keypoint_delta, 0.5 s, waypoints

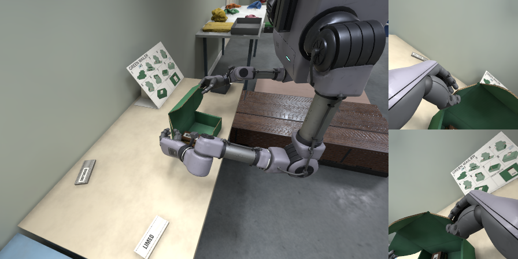R -3 532 850, -60 26 -75, -78 -2 62, 10, tips 15 34 125, 21 58 126, 5 60 126, -12 62 121, -31 63 109. L -133 533 560, -5 24 97, 100 1 5, 12, tips 15 -33 125, 22 -62 126, 5 -59 126, -12 -63 121, -31 -61 109. Base. Camera 714, -5 68 73, 100 7 0

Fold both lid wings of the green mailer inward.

R498503499492495505508495492t501512497i499489498m500493499r501489500l502491500 L498500504491500498514500500t501487497i499511499m500508498r501510500l502508500 B500500500
